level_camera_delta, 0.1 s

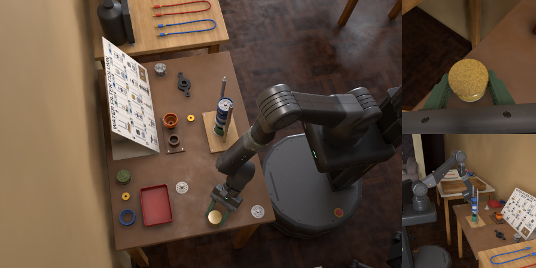R 98 1470 349, -41 68 -61, -83 0 56, 51. Base. Camera 1499, 3 90 43, 100 -3 0

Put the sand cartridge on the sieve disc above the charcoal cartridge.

R501479508500503500489 B500500500
